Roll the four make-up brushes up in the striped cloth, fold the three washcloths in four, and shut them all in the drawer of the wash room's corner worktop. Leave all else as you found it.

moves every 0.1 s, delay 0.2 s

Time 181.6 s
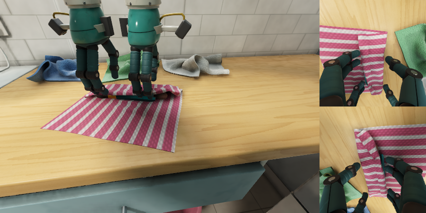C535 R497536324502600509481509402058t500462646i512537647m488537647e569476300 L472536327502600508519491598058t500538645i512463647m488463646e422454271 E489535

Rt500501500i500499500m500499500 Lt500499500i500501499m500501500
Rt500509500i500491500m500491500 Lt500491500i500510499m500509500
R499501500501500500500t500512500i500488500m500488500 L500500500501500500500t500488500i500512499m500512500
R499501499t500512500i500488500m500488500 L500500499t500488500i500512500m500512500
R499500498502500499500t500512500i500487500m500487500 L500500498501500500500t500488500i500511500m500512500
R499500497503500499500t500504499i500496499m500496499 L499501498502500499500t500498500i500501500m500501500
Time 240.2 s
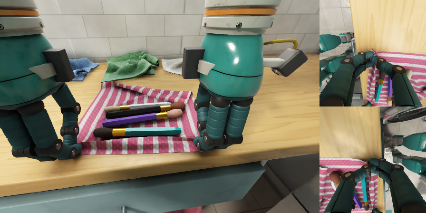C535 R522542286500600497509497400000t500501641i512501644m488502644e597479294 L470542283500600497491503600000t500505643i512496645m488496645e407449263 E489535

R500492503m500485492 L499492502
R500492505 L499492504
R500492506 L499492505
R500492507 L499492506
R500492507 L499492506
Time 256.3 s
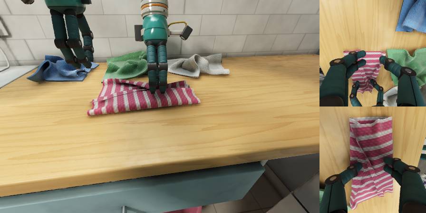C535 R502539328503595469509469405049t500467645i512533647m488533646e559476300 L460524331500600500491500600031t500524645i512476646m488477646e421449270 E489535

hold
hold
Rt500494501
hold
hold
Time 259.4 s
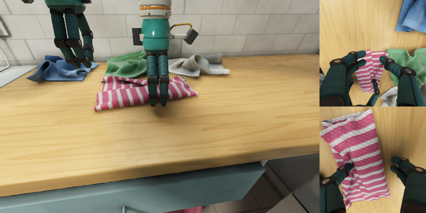C535 R502541324501600495509495400089t500444645i512550647m488550646e571474300 L460524331500600500491500600031t500524645i512476646m488477646e421449270 E489535

Rt500503500
hold
R500500499500500500500
Rt500501500
hold
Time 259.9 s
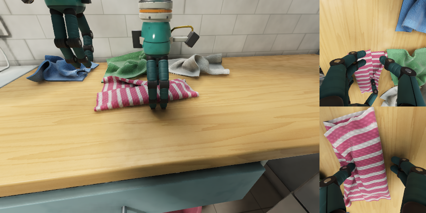C535 R502541323500600499509499400084t500449645i512550647m488550646e573474300 L460524331500600500491500600031t500524645i512476646m488477646e421449270 E489535

hold
R500499500498500500500t500500501
R500499499496500500500t500499500
R500499498496500500500 L501501498
R500500498 L501501497
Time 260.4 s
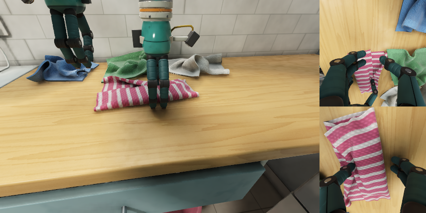C535 R502541323500600498508498400084t500449646i512550647m488550646e573474300 L460524331500600500491500600031t500524645i512476646m488477646e421449270 E489535

R500501496 L501501496
R500501493 L502501494
R501500491 L503501493
R501500489 L503501492
R500501488 L503502492
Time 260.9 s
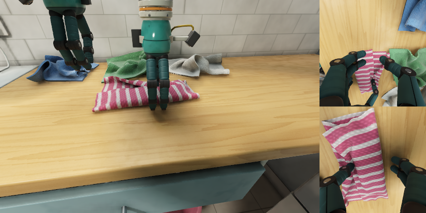C535 R502541321500600495508495400085t500448645i512550647m488550646e573474300 L461524329500600500491500600031t500524645i512476646m488477646e420448269 E489535

R500501487t500502500 L502502492
R501500487e503496500 L502501493
R501500488 L502501493
R500500488 L503501492
R500501487 L503502492
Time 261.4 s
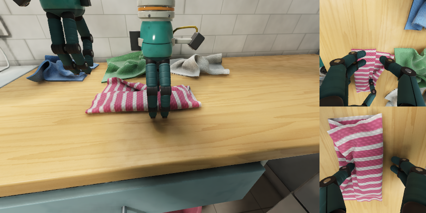C535 R502541314500600495508495400085t500448645i512550647m488550646e575473300 L463525325500600500491500600031t500524645i512476646m488477646e418447268 E489535

R500500487t500501501 L503501493
R500500488 L502501493
R500500488 L502501492
R501501488 L502502492
R501501488 L503502493
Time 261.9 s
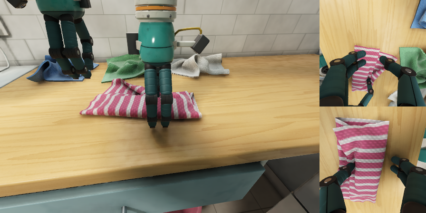C535 R503541307500600495508495400085t500448646i512550647m488550646e576473300 L464526320500600500491500600031t500524645i512476646m488477646e416446267 E489535

R500501488500500500500t500502500 L503501494
R500501490 L502500495
R500500492 L501500497
R500500495 L501501498
R500501497t500501499
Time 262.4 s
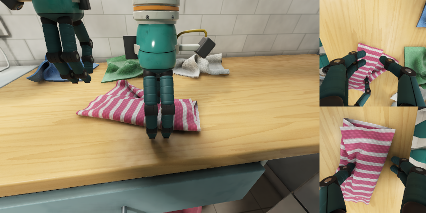C535 R503541301500600496508496400085t500448646i512550647m488550646e577473300 L465526317500600500491500600031t500524645i512476646m488477646e415445266 E489535

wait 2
R500500500
hold
Lt500497500i500504500m500504500
R500499500t500501501 L500500501t500496500
R500498500 L501500502500501500500t500499500i500501500m500501500
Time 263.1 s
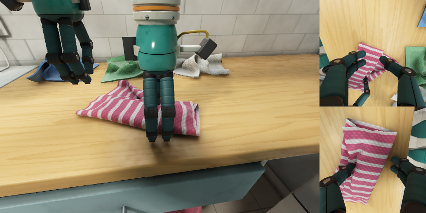C535 R503541300500600495508495400084t500449645i512550647m488550646e577474300 L465526317500600500491500600031t500524645i512477646m488477646e415445266 E489535

R500496500 L504502505500503500500t500490497i500507498m500507498
R500493500 L506503509500504500500t500497500i500502500m500502500
R500490500t500499500 L508504514500506500500t500490497i500509498m500508498
R500488500 L510505517499507501500t500499500i500501500m500501500
R500488501 L511505517499508501500t500504502i500498501m500497501
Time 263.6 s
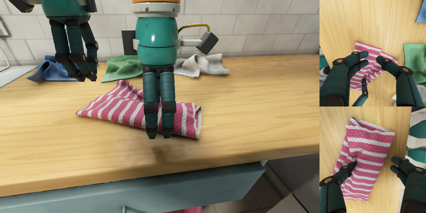C535 R503539300500600495508495400084t500450646i512550647m488550646e578473300 L467527320500600500496500600017t500517644i512483646m488483646e417447268 E489535

R500489502 L511505518500508500500
R501490504502502501500 L511505518500508500500
R503491507503504503500 L511505518500508500500
R505492511503505504500 L511505519500508500500i500499500
R505494512503505505500 L511506519500507500500
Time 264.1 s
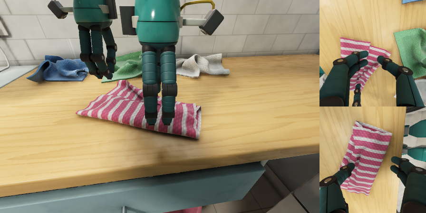C535 R503533301499600497507497400085t500449646i512550647m488550646e578469300 L473530330500600498512502599021t500519646i512482646m488481646e428453273 E489535

R505494513504505505500 L510506517500507500500
R505494514505506505500 L509506516500507500500
R505494514505506505500 L507507512500506500500
R505495513504506505500 L505509508500504500500
R505495514504506505500 L503510505
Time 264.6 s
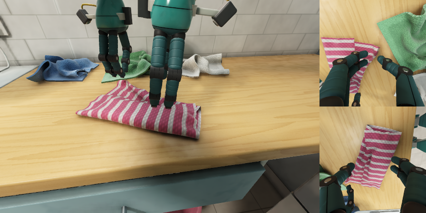C535 R506529308489599505496505400085t500449646i512550647m488550646e586468299 L479533339500600497525503597021t500520646i512481646m488481646e441460277 E489535

R505495514505506505500 L501511502
R505494513505506506500 L500511501
R505494513504506506500e513496495 L500510501
R505495514504506505500 L500508500
R505495513504506505500 L500507500
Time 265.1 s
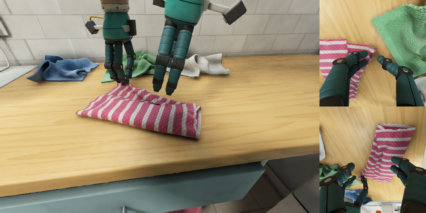C535 R508526316480597515484512402085t500449646i512550647m488550646e593467296 L480539341500600497527503596021t500520646i512481646m488481646e446465278 E489535

R505496511504505504500 L500506500
R504496509503504503500 L500504500
R502497506502503502500
R501499503
hold
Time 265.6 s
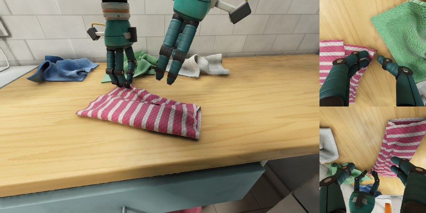C535 R510523322475594523474516405085t500449646i512550647m488550646e598466294 L480542341500600497527503596021t500520646i512481646m488481646e447467277 E489535

hold
hold
L500500499t500494500i500505500m500505500
L500500498
L500501497t500494500m500505500
L499501497t500494500i500505500m500505500
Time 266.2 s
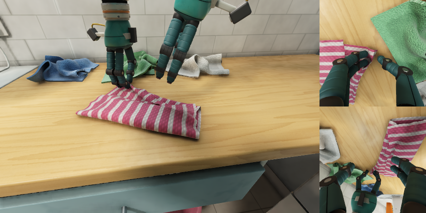C535 R510523323475594524473517405085t500449646i512550647m488550646e599466294 L480542341500600497527503596020t500519646i512482646m488482646e446467277 E489535

L499501497t500495500i500505500m500505500
L499501497t500494500i500505500m500505500
Lt500494500i500505500m500505500
Lt500494500i500505500m500505500
L500501499t500494500i500505500m500505500
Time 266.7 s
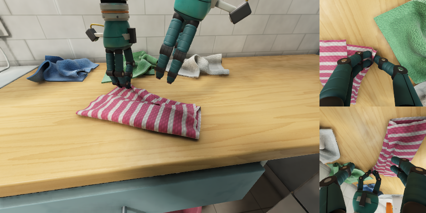C535 R510523323475594524473517405085t500449646i512550647m488550646e599466294 L479542339500600497527503596003t500509646i512489647m488489647e444466277 E489535

Li500505500m500506500
Lt500498499i500506499m500507499
Li500508499m500508499
L500499500t500486493i500510495m500510495
L500497500t500476487i500516491m500516491
L500493500t500468481i500521487m500522487
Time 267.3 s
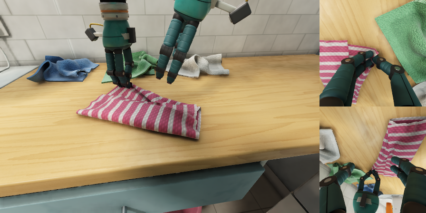C535 R510523323475594524473516405085t500449646i512550647m488550646e599467294 L479542339499600497527503596000t500507647i512494648m488494648e444466277 E489535

L499490500
L499490499t500471482
L499490497
L498489496
L497488496
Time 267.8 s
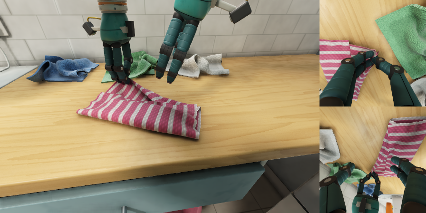C535 R510523323475594524473517405085t500449646i512550647m488550646e599466294 L479538339499600497527503596000t500505646i512494647m488494647e442463277 E489535

L497488496
L498488495
L497488495
L497489496
L497490497
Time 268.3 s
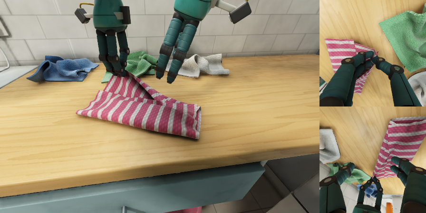C535 R510523323475594524473517405085t500449646i512550647m488550646e599466294 L478532336499600497527503596000t500505646i512494647m488494647e438458276 E489535

L499492497
L499495498
L499497499
hold
hold
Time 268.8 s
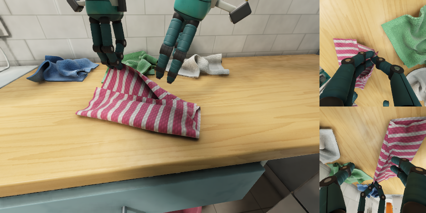C535 R510523323475594524473517405085t500449646i512550647m488550646e599466294 L477527334500600497527503596000t500505646i512494647m488494647e435455275 E489535

hold
hold
hold
hold
hold
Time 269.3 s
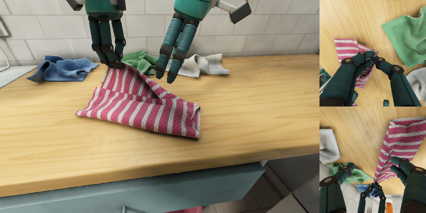C535 R510523323475594524473517405085t500449646i512550647m488550646e599466294 L476526334500600497527503596000t500505646i512494647m488494647e435454275 E489535

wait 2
R498500501
R496501502
R493501504
R489501505501500499500
R487501506
R486502506500501499500
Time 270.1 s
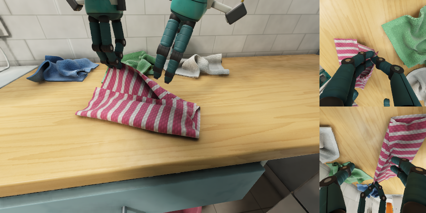C535 R508524324475594524473516405085t500449646i512550647m488550646e597467295 L476527334500600497527503596000t500505646i512494647m488494647e435455275 E489535

R486502506500501499500
R487502506500500499500
R488503506501500499500
R490505505501500499500
R493508504
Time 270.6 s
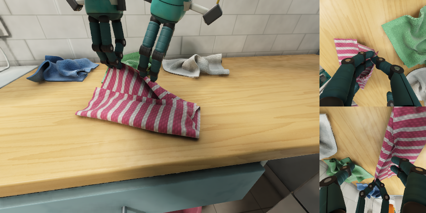C535 R501524327477594524473518405085t500449646i512550647m488550646e588468298 L476527334499600497527503596000t500505646i512494647m488494647e435455275 E489535

R496510503
R498512501
R499512501
R500512502
R500512502
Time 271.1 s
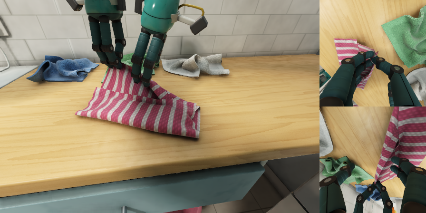C535 R498529329478594525473519406085t500449646i512550647m488550646e584470299 L476527334500600497527503596000t500505646i512494647m488494647e435455275 E489535

R501511502
R502508503
R503506503
R504506504
R505505504
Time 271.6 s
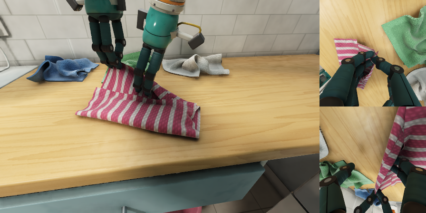C535 R498535330478594525473519406085t500449646i512550647m488550646e584474299 L476527334500600497527503596000t500505646i512494647m488494647e435455275 E489535

R506504505
R507503505
R508502504
R508501504
R508501503
